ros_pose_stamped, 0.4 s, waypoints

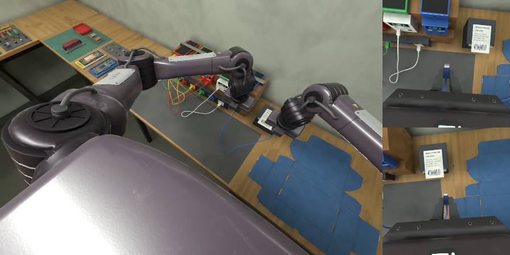R 584 -14 1018, 34 0 -94, 0 -100 0, 11. L 585 167 1016, 34 0 -94, 0 -100 0, 14. Base. Camera 111 44 1586, 40 33 -86, 63 -78 0
right_pose: {position: {x: 0.5838, y: -0.0143, z: 1.0180}, orientation: {x: -0.985, y: 0.001, z: -0.173, w: 0.001}}
right_gripper: {position: 0.0108}
left_pose: {position: {x: 0.5853, y: 0.1667, z: 1.0161}, orientation: {x: -0.985, y: 0.001, z: -0.174, w: 0.001}}
left_gripper: {position: 0.0143}
base: {forward: 0.0000, left: 0.0000, turn_left: 0.000}

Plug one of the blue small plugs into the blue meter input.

right_pose: {position: {x: 0.5835, y: -0.0178, z: 1.0186}, orientation: {x: -0.985, y: 0.002, z: -0.173, w: 0.003}}
right_gripper: {position: 0.0004}
left_pose: {position: {x: 0.5851, y: 0.1628, z: 1.0177}, orientation: {x: -0.985, y: 0.001, z: -0.174, w: 0.003}}
left_gripper: {position: 0.0000}
base: {forward: -0.0001, left: 0.0117, turn_left: 0.000}
